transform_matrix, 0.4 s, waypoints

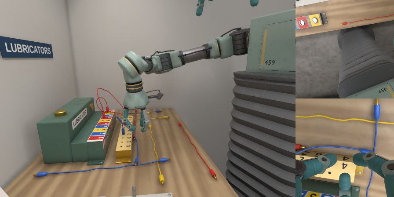R 545 -234 127, -12 -11 -99, 71 69 -16, 28, tips 0 -22 147, 19 11 147, -19 11 147. L 383 -23 518, 0 0 -100, 0 -100 0, 142, tips 0 82 147, 71 -41 147, -71 -41 147. Base. Camera 761 344 384, -39 -89 -23, -91 41 -3
right matrix: -0.694 0.710 -0.118 0.545 0.720 0.686 -0.107 -0.234 0.005 -0.159 -0.987 0.127; gripper: 0.028; thumb: 0.000 -0.022 0.147; index: 0.019 0.011 0.147; middle: -0.019 0.011 0.147
left matrix: 1.000 0.000 -0.003 0.383 0.000 -1.000 0.001 -0.023 -0.003 -0.001 -1.000 0.518; gripper: 0.142; thumb: 0.000 0.082 0.147; index: 0.071 -0.041 0.147; middle: -0.071 -0.041 0.147
base: 0.000 0.000 0.000

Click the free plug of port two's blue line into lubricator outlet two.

right matrix: -0.891 0.440 -0.112 0.583 0.454 0.862 -0.225 -0.183 -0.002 -0.251 -0.968 0.097; middle: -0.020 0.012 0.147
left matrix: 1.000 0.001 -0.002 0.383 0.001 -1.000 0.000 -0.023 -0.002 0.000 -1.000 0.518
